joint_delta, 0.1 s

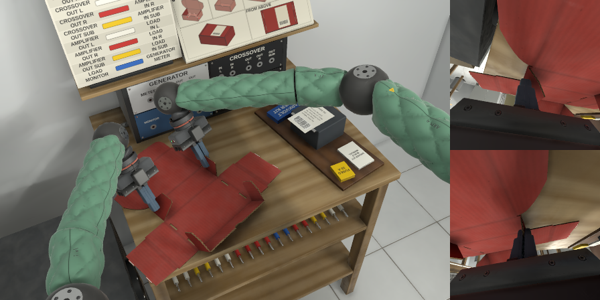R joints 86 22 -97 60 111 -108 37, 888 -144 36, -57 -2 -82, 4 -100 0, 2. L joints 86 17 -97 59 115 -106 46, 878 54 32, -58 -2 -82, 4 -100 0, 0. Torso joints 567. Base. Camera 211 362 968, 52 -45 -73, -69 -72 -6

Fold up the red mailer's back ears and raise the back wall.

R498499499498500498499498 L502497500493499496497500 B500500500
